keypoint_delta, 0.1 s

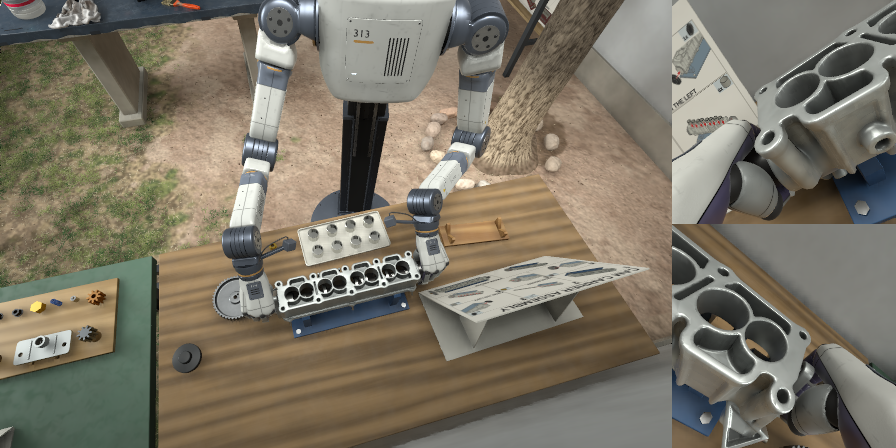R -162 876 239, 0 100 1, 24 1 -97, 0, tips 15 45 123, 22 52 126, 4 47 124, -12 47 122, -27 50 110. L 244 899 335, -5 98 -19, -30 17 94, 0, tips 17 -43 120, 21 -56 122, 5 -32 107, -8 -27 89, -19 -31 84. Base. Camera 950, 1 87 49, 100 -1 0

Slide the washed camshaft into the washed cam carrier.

R500493502499500499499500499t504531482i497477489m501492495r500500500l500500500 L496495501499500499499500499t500481492i499508498m500508491r500500500l502500500 B500500500
